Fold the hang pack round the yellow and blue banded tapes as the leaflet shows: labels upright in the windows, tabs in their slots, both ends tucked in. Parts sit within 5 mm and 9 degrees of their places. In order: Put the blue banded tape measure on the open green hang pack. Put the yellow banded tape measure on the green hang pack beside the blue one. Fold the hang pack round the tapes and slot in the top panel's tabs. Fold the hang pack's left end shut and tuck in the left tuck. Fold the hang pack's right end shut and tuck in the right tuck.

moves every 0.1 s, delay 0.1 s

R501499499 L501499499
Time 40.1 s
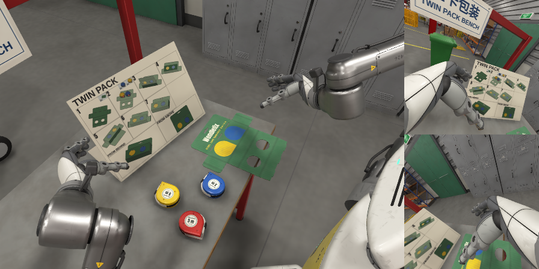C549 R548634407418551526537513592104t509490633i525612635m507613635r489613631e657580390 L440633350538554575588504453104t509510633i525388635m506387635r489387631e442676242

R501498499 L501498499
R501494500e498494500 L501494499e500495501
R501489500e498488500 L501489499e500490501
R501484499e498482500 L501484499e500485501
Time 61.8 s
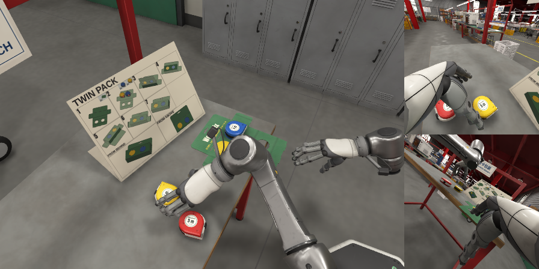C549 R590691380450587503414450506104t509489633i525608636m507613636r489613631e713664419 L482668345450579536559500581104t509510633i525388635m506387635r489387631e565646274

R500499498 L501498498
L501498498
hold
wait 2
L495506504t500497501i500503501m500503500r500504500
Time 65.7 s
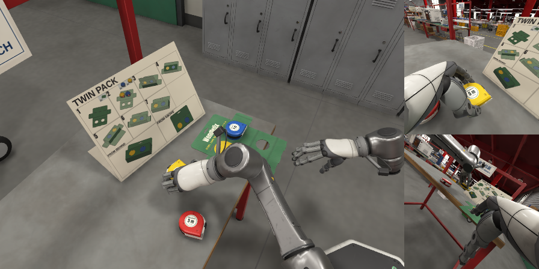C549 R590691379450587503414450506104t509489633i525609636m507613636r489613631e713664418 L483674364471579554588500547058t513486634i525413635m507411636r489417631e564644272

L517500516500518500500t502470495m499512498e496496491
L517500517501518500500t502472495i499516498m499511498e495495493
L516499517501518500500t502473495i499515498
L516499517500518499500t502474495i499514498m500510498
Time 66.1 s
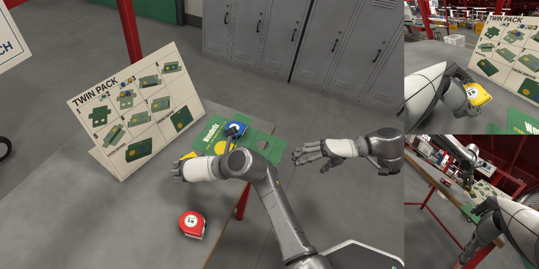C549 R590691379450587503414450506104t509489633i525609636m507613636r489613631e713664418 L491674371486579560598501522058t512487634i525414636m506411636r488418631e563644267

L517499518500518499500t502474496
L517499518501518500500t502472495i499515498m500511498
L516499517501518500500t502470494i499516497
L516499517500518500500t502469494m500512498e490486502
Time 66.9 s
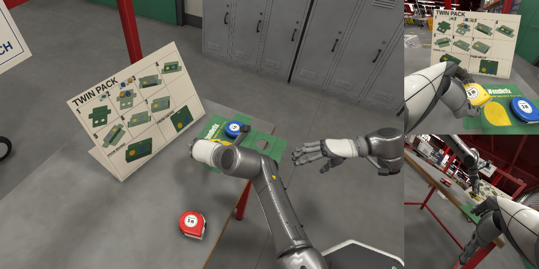C549 R589691379450587503414450506104t509489633i525609636m507613636r489613631e713664418 L507675388519579558595500468058t512487634i525414635m507411636r488418631e557636268

L516498518500518500500t502470494
L516498518501518500500t502470494
L516499518501517500500t502469494
L516499517500516500500t502469494
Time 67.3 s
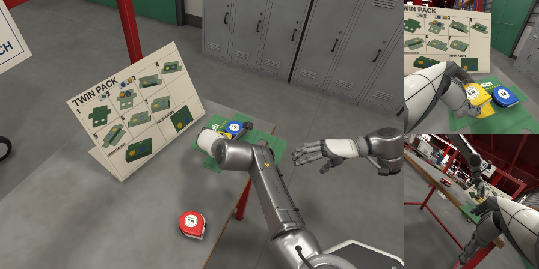C549 R590691379450587503414450506104t509489633i525609636m507613636r489613631e713664418 L515675396534579551583500444058t512487634i524413635m506411636r488418631e553627273

L514498516500515500500t502469494
L508497509500509500500t502469494
L503497502t501469494
Lt501469494
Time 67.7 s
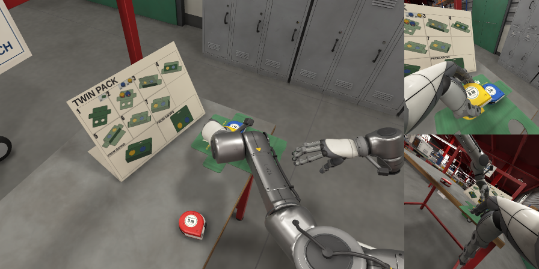C549 R590691380450587503414450506104t509489633i525609636m507613636r489613631e713664418 L520675402543579545572500431058t512487634i524413635m506411636r488418631e551619281

Lt501469494
L500499499t501469494
L499507500500502500500t501469494
L499515500500504500500t501469494r501503500e504501514
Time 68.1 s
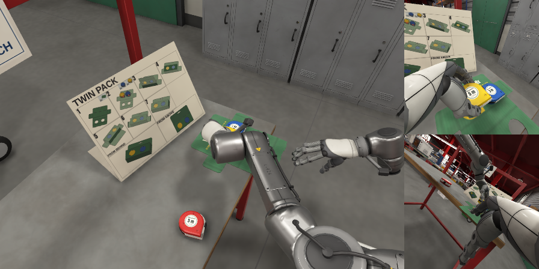C549 R590691379450587503414450506104t509489633i525609636m507613636r489613631e713664418 L519676402543579544572500430058t512487634i524413635m506411636r488418631e551619281

R500499499 L500518500t501469494e505504514
L500517499t501469494
L501516498t501469494
L501514498t501469494r500504499
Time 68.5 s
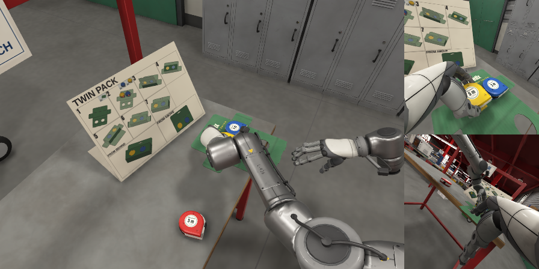C549 R589691380450587503414450506104t509489633i525609636m507613636r489613631e713664419 L519685402545579543569500428058t512487634i524413635m506411636r489418631e553621286

L501508498t501469494
Lt501469494
Lt501469494r501503500
Lt501469494
L501499498t500477496i499513498m500509498r500502500
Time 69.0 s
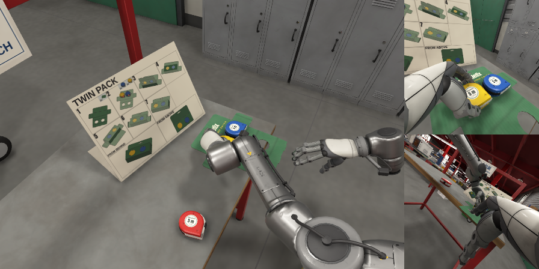C549 R589691379450587503414450506104t509489633i525610636m507613636r489613631e713664418 L519688402544579543570500428058t512487634i524413635m506411636r489418631e555623287

L501500499500501500500t500492500i500504500m500503500r500501500
R501500499 Lt500501500i500499500m500499500r499500500
L501500498500500500500r500499500
Li500499500m500499500
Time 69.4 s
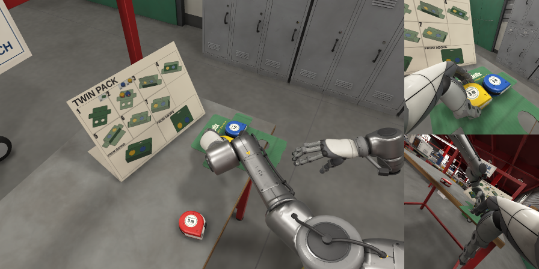C549 R590691379450587503414450506104t509489633i525610636m507613636r489613631e713664418 L519688402545579542569500428061t512489634i525412636m506410636r488418631e555623288

Lt500500499i500499500m500499500r500498500
L501497498t500502500i500497500m500497500r500496500
L499486497t499506500i500493500m500493500r500491500
R500498498 L497473494t499508500i500491500m500491500r500486500
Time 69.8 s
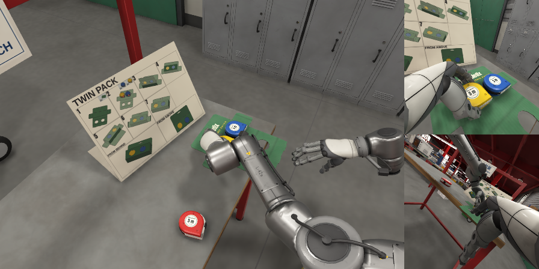C549 R590691380450587503414450506104t509489633i525610636m507613636r489613631e713664418 L519688402545579542569500428065t512490634i525410636m506408636r488414631e555623287

L495463491t499508500i500491500m500492500r500487500
L492461488500499500500t499504500i500495500e488478485
L491470487502495502500m500499500
L492484485504490503500
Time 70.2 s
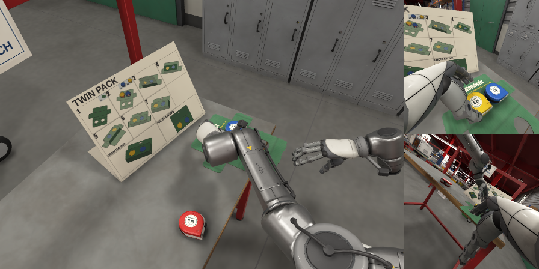C549 R589691379450587503414450506104t509489633i525610636m507613636r489613631e713664418 L515673398543579544571501429083t511499634i525400636m506399636r488400631e550616281

R500499499501501500500 L494494485506486503500
L495498485507484503500
L495500485508484504500
R500500499 L494502484508484505500
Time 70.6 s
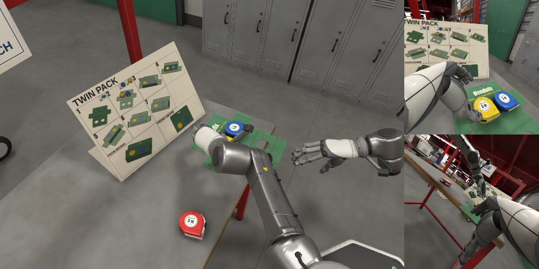C549 R589691379450587504414450506104t509489633i525610636m507613636r489613631e713665418 L511670393528577557584510446082t511498634i525400636m506399636r488400631e551623269

L493503484507483504500
L492503484507483504500
L492503485507483505500e531541500
L494504486506485504500e529534503
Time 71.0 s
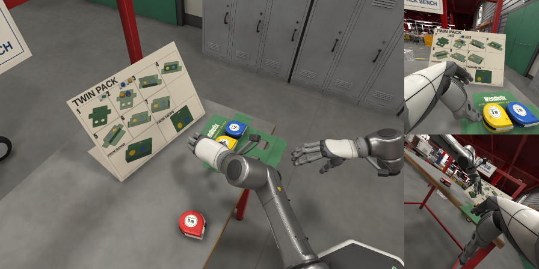C549 R589691379450587504414450506104t509489633i525610636m507613636r489613631e713665418 L506670386507572569593520469082t511498634i525400636m506399636r488400631e562643264

L497503492504491502500
L499502497
hold
R500499499
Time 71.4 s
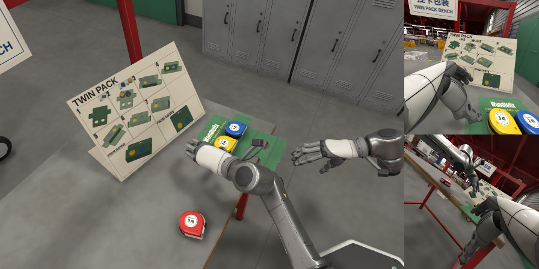C549 R589691379450587504414450506104t509489633i525610636m507613636r489613631e713665418 L504671384497569572595524481082t511498634i525400636m506399636r488400631e570652264

hold
hold
R499511500500500502500 L502507503
R497524501500500505500e510510481 L502516508
R496533502500500508500e514515468 L502523511
